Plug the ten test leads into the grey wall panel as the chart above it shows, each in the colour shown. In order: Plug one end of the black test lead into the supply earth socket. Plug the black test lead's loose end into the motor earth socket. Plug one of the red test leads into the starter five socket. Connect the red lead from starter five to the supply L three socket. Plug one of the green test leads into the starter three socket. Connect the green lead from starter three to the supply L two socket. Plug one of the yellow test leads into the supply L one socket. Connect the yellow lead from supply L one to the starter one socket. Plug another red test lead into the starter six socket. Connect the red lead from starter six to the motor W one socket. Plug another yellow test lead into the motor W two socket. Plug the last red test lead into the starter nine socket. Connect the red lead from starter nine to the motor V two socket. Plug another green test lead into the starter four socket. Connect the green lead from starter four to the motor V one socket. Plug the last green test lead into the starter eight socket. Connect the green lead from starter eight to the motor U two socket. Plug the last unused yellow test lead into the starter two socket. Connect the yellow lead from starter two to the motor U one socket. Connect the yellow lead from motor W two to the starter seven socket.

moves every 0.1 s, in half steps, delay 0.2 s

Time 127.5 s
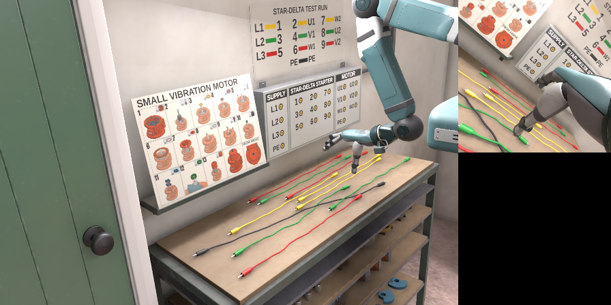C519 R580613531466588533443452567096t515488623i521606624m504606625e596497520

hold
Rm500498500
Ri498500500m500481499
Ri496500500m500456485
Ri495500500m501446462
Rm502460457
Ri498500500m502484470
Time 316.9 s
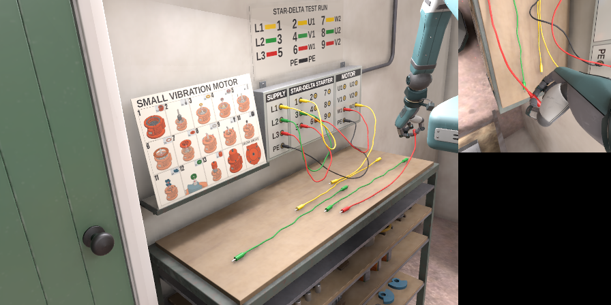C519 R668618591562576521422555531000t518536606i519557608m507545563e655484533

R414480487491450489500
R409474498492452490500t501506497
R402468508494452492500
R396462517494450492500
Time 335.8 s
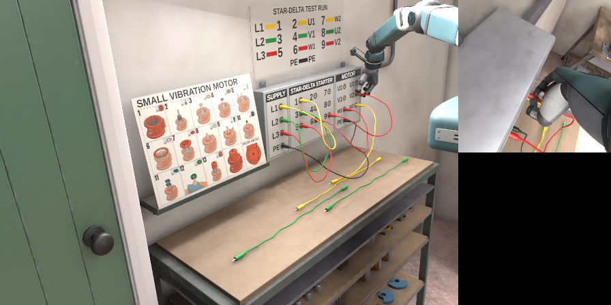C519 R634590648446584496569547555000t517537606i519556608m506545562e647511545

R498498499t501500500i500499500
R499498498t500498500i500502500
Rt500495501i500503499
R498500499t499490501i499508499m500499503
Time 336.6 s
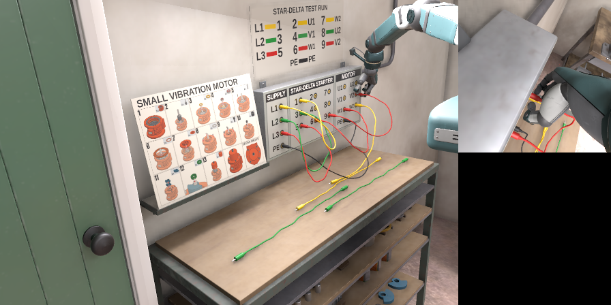C519 R634590648447584497569546556013t517527607i517568607m506543568e647510545

R522484489500504500500
R547474465500506500500i500499500m500500502
R563470436501506498500
R555478407503496497500
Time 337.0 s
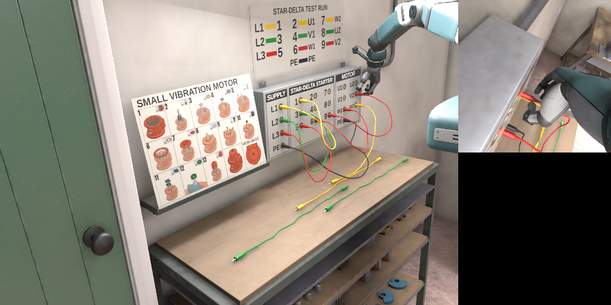C519 R639587645447584498571546554013t517527606i517567608m506543573e649502543

R532490391504484493500t501504501i501495500m500500501
R503502383508470488500
R483508381508460486500t500504500i500495500
R475512381507456483500i500495500
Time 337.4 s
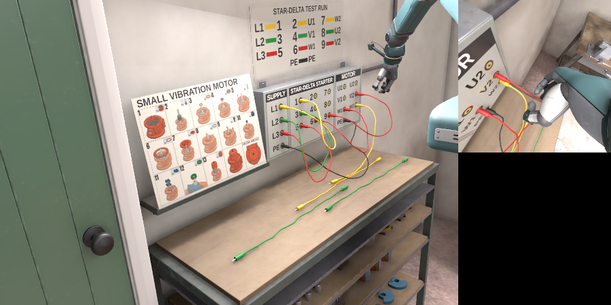C519 R646584623451587497567540563008t518530607i518563608m506543574e652479530

R473514380507454483500t500502500i501495500
R468520381509454482500t500502500i501495500
R465526385509454482500t500503500i500495500
R461534392509452482500t500503500i500495500
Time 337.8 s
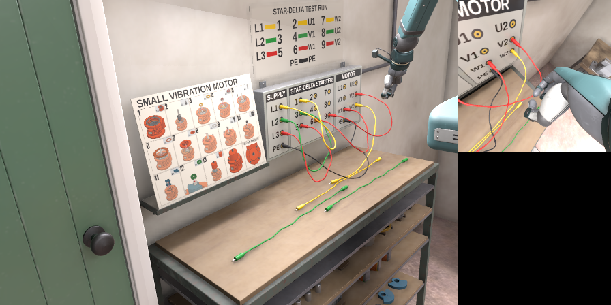C519 R641587598465593490547527584002t518533607i519557608m506543574e650466518

R458540397507452481500t500503500i501495500
R456548405509454482500t500503500
R454554411509454482500t500504500
R453562416509452482500
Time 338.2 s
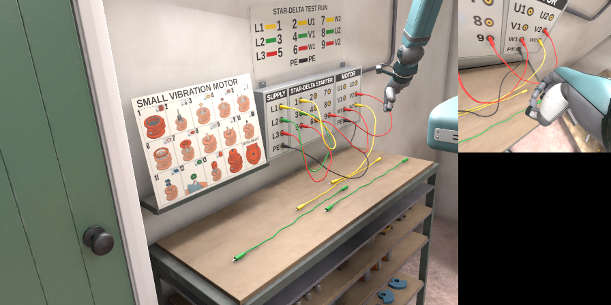C519 R634595576482598488518515597000t518537607i520552608m507543574e646462513

R450568424511452484500t500504500
R447574427511454484500t500505499
R448578432511454484500t500502498i500497498m500500498
R447582436512452485500t500502498m500500497
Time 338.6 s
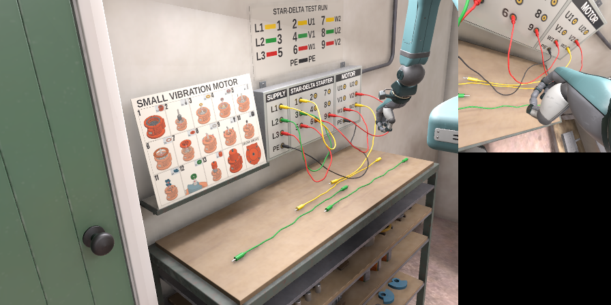C519 R625609560498600492484507599000t517540607i520552609m506543574e638468519

R447582436512452485500m500500497
R449580436512452487500m500500497
R449578438514452487500m500500497
R446578446516452488500
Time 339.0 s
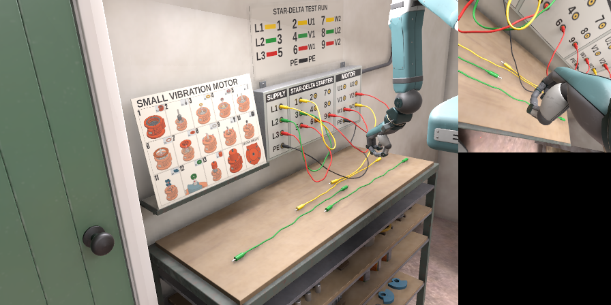C519 R616626547511599503452503588000t517540606i519551608m507543571e625485530

R441574457513454489500t501501499i501499499
R429560495511462491500t501498499i500502499m500500501
R419542532508470494500t500493500i499509500m500500502
R426520550505482497500t499490500i498513500m500500505
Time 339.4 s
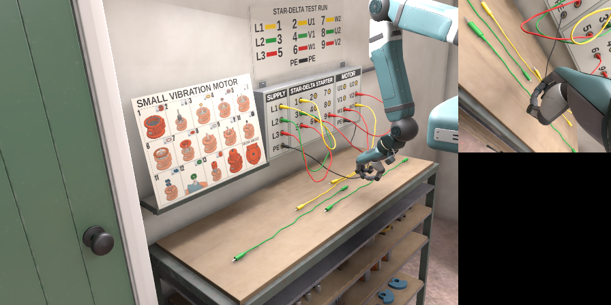C519 R604642540516597517426500567000t518539606i520552607m507543569e609503532

R443506549t500492501i498511501m500500502
R462500539i499506500m500500502
R474500526m499500502
R486498513500500500500
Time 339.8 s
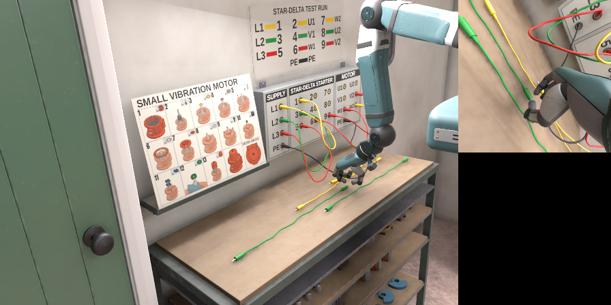C519 R591644551516597521421500561009t518530607i518565608m507543573e605505530

hold
hold
hold
R496522493500498500500
R491540487500496500500
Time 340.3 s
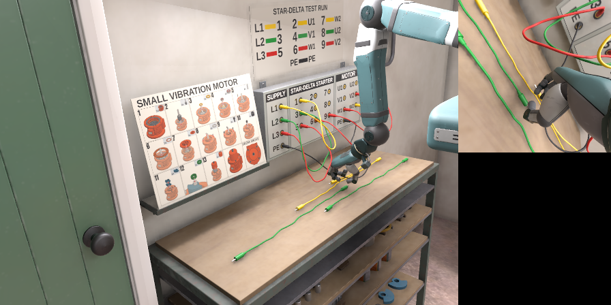C519 R590644552516597521421500561010t518529607i518565608m506543574e605504530

R487532496
R483512508500498500500
R482502512
R485500510500498500500
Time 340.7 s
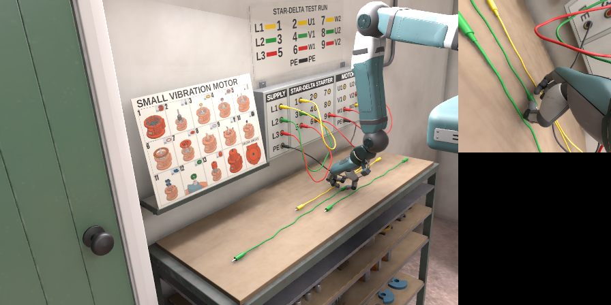C519 R588650551515597521420500559010t518529607i518565608m506543574e602510530

R490504506
R498508499
R502508499
R502508499500500500500i500500501
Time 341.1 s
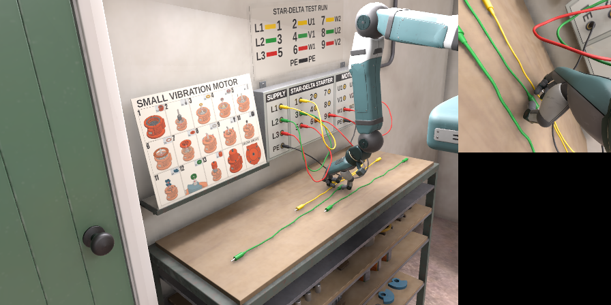C519 R585650553515597521419500559010t518529607i518565607m506543574e602510530

Rt500505500i500496501
Rt500501500
hold
Rt500501499i500499500m500501500
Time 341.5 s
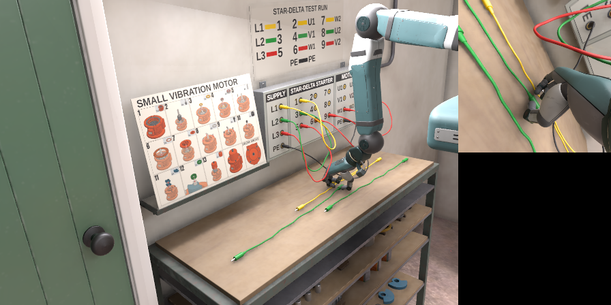C519 R585650553514597522419499559007t518531607i518564607m506543574e602511530

Rt501506498i501496498m500500498
Rt501511495i502491496m501500497
Rt501511495i502489495m500500497
Rt501508496m500500497
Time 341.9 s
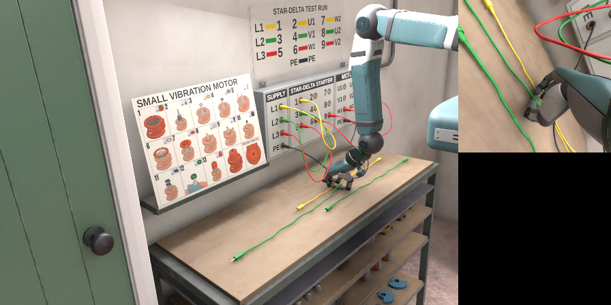C519 R585651553515597521419499559003t518535605i518562606m506543573e602511530

Rt501508496i502491496m500500497
Rm500500497
Rt500508496i501490496m500500497
Rm500500497
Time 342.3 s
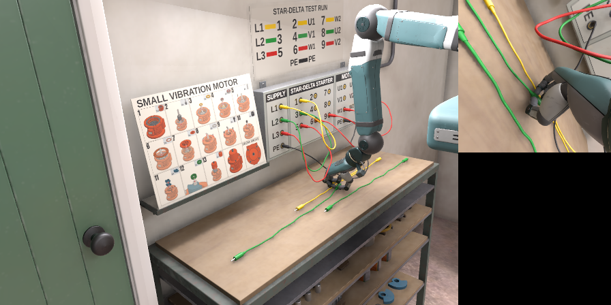C519 R585651553515597521419499559000t519538604i519560606m506543569e602511530

Rt500509496i501489496m500500497
hold
Ri502489495m500501498
hold
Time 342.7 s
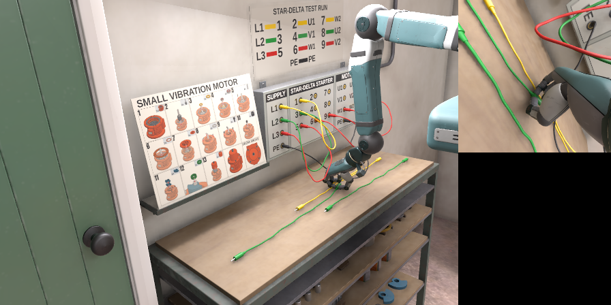C519 R585651553515597521419499559000t518538604i518559607m506543565e602511530

R502500499
R502492499t501510495m500501499
R505470497
R508438492t501507497i502492496m500501499
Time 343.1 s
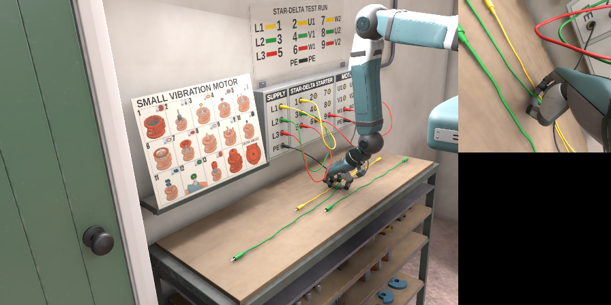C519 R585651553515597521419500559000t518538605i518559607m506544564e602510530

R515412483t501503499i501495498
R526400472500502500500t501504499
R540410461501498496500t501506498i501493497
R552434456501492488500t500507496i501492496
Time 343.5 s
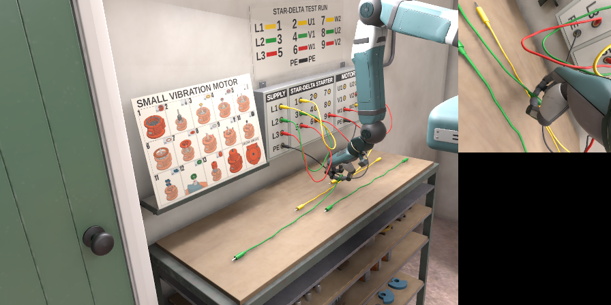C519 R588637550515597521419500559000t518537605i519559607m506545563e606494525

R552460469502482478500t501509495i502490495
R541482495502472469500t501510494i502489494
R529492514501466467500t501509495i502490495
R525496521501462465500t501505498i501494497
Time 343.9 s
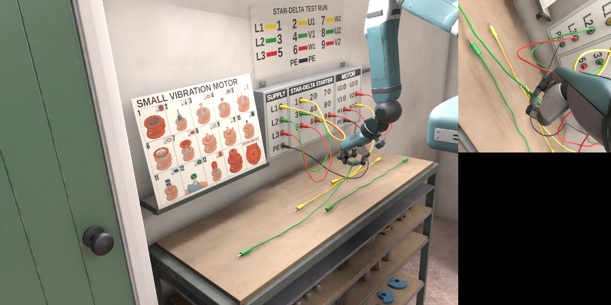C519 R598624543523594524414508551000t518537606i519559608m506545563e611482521

R525496523501460467500i501495497
R525496523500460469500t500504498
R525496523498460470500
R527496524498460470500
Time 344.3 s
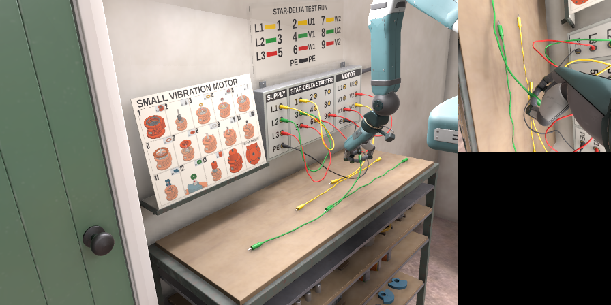C519 R604623548537586534408529526000t518537606i519559608m506545563e615479520

R524492525495458472500
R521486529495458474500
R517476538495456474500
R508464548494456476500
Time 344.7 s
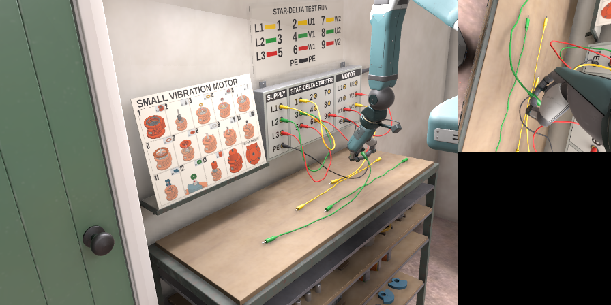C519 R609621553543579544413549498000t518537606i519559608m506545563e618477521

R497448557493458479500
R481430567494462484500t501506497
R470418573495468488500
R462416570494476490500
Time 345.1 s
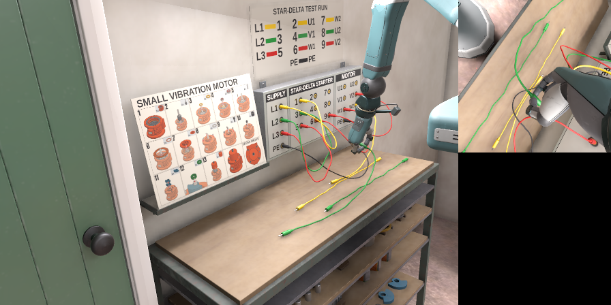C519 R609612564540574554427561470000t518537606i519559608m506545563e622472517

R458420571496482493500t500507497i501493497
R453426572497484495500t500508496i501492496
R451444572499486496500t501509495i502491495
R447468572499488498500t501511494i502490494
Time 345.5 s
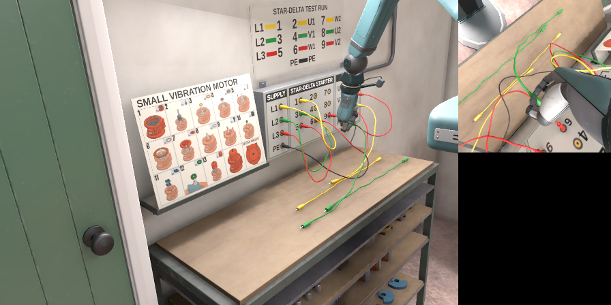C519 R599593581534574559438564455000t518537606i518559608m506545563e623468514

R449488565t501512493i502488493
R457500550500496500500
R470506535
R479506523502498501500t502511494
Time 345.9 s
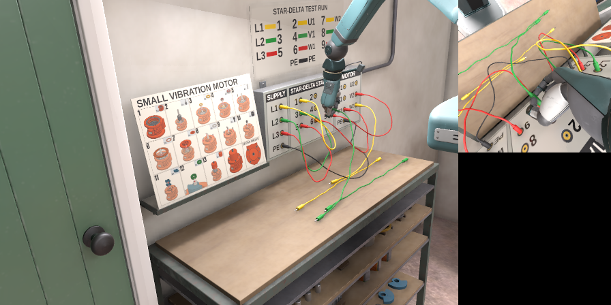C519 R589589593532574560442565451000t518538605i518558608m506545563e619475519

R488504515t501510495i502490494
Rt501506497i501493496
Rt500504498i501495497
hold
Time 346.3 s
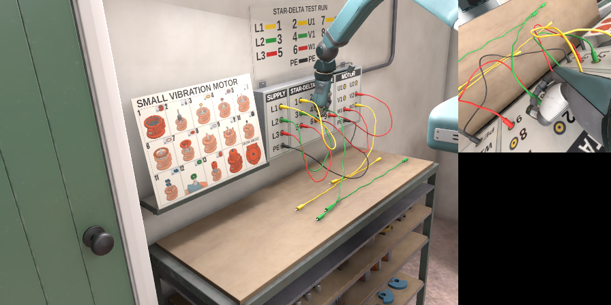C519 R585590598531574560442565450000t518538605i518558608m506545563e617478521

hold
R500498508496500499500
R500498515495502496500
R499502512495502496500
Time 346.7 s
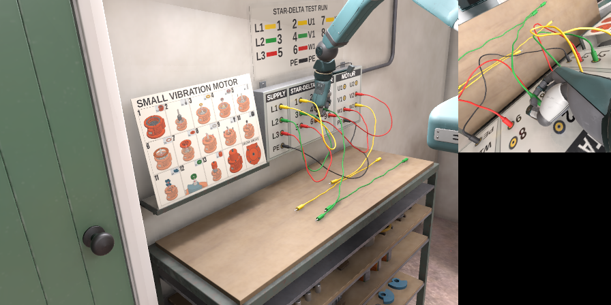C519 R585589598531574560442565450000t518537606i518559608m506545563e617479522

R498504508
R496506505500500500500
R495506503
R495504503
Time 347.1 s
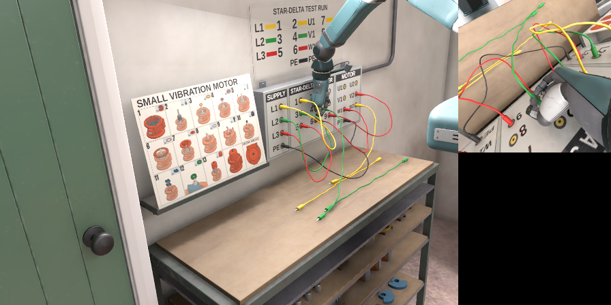C519 R585590600533575558443564449000t518537606i518559608m506545563e616482523

R495504503
R495502503
R495500503500498500500
R496496501502496501500
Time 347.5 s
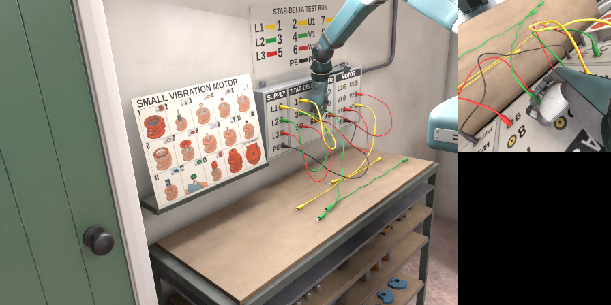C519 R584591601532575558443564449000t518537606i518558607m506545563e616483524

R494492498506494502500t500506497i501494497
R494490498508494502500t500507497i501493497
R494488498507496504500t500508496i501492496
Rt501510495i502491495
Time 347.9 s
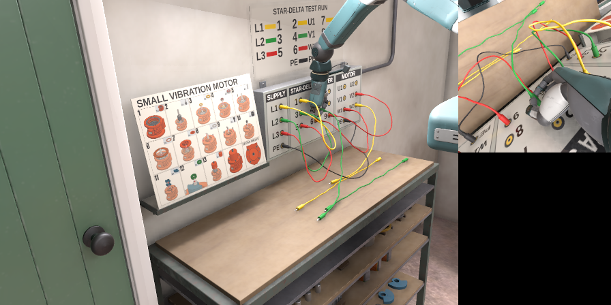C519 R583590601530574561444565449000t518537606i518558607m506545563e616481523

R498496501502498501500t500511494i502489494
Rt501512493i503488493
hold
R498498501i501488493
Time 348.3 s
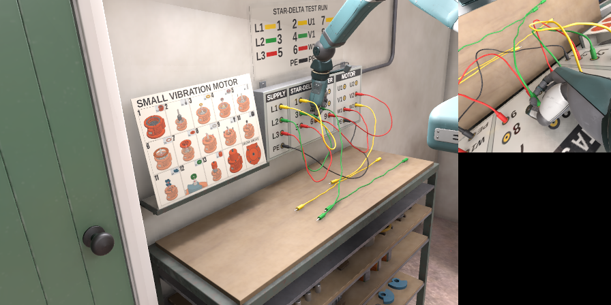C519 R583589601528572563444566449000t518537606i518559608m506545563e616480522

Ri498490494
R496500499t501519488i500484489m500499501
R496502501t503524483i505478483
R493502504t503524482i505477482
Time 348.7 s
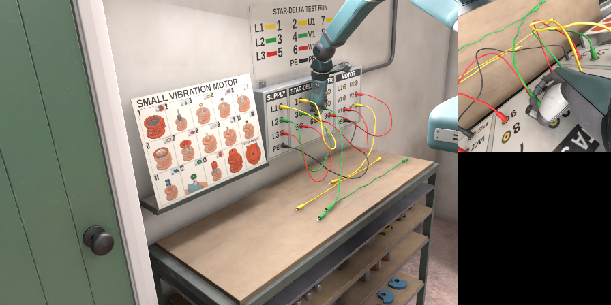C519 R582589601528572563444566449000t518537606i519558608m506545563e616480522

R490498508t503525482i505476482m500500499
R489496511
R488496513
R488496513
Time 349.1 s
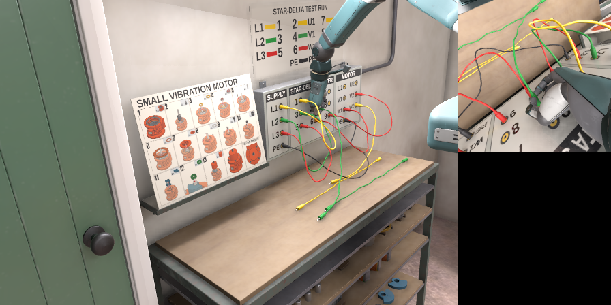C519 R582589602528573563444566449000t519538606i518558608m506545563e615481523

R488494513
R489494511
R491492510
hold
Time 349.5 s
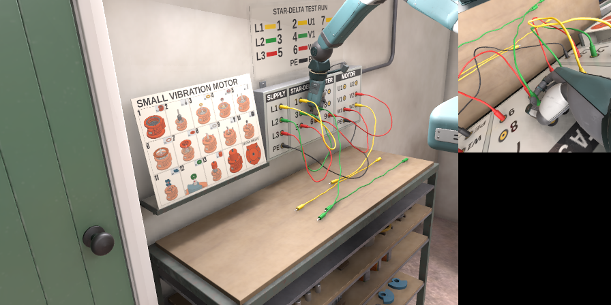C519 R581589603528573563444566449000t519538606i518558608m506545562e615482523

R492492508
hold
hold
R495494503t501513492i503486492
R500496500t500499500i500499500
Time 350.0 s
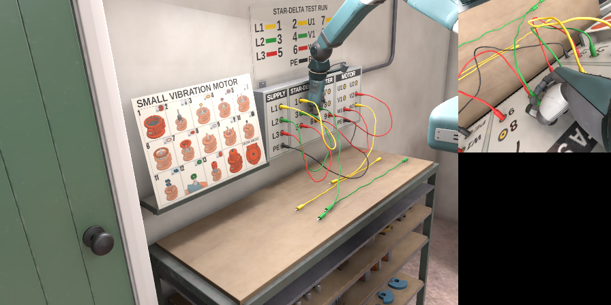C519 R581589603528573563445566449000t519539606i519559608m506545562e615482523

Rt500498500i500502500
R500498500t500496500i500504500
Rt500491500i500508499m500499503
R500500500t499491500i499508499m500499507
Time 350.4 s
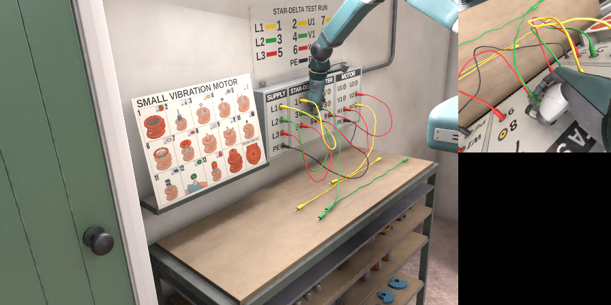C519 R581589603528572563444566449002t519536606i518561609m506545562e615481523

Rt499494500i499504499m500498507
Rt499498500m500500506
R500494492i500499500m500500505
R501484482500498500500m500501504
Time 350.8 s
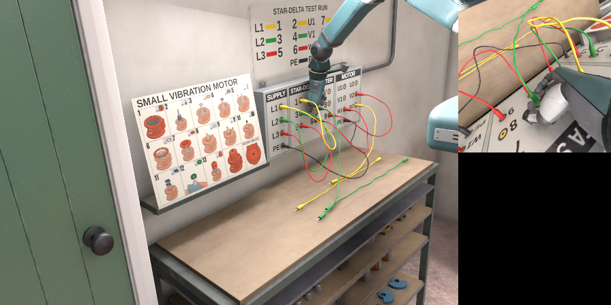C519 R581589603528572563444566449013t518528606i517568608m506543570e615481523

R509464461
R518446443500498500500
R534440430
R548444424500504500500t500501500
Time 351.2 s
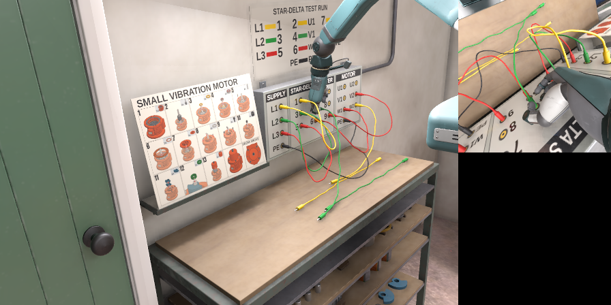C519 R583580593527572564445566449013t518527606i517567608m506544574e618473516

R544460417499516504500t500504499i501496499m500500499
R531476409499530510500t500502500i500498500m500500501
R513494408500540515500t500506498i501494498m500500499
R497504414499544518500t500499500i500500501m500500501
